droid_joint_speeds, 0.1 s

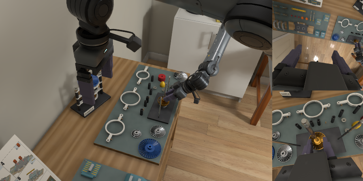R joints 48 45 -110 105 17 -60 91, 444 -183 113, 67 -2 -74, -2 -100 0, 32. L joints 143 30 -145 75 -84 47 115, 541 374 625, 0 0 -100, 0 -100 0, 94. Torso joints 775. Base. Camera 311 790 1042, 22 -70 -68, -95 -33 3

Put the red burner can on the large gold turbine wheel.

[0.22, 0.33, -0.62, 0.45, 0.78, -0.31, -0.08, 0.34, -0.01, -0.01, 0.00, -0.02, 0.00, 0.00, -0.01, 0.00, 0.002, 0.000, 0.000, 0.00]
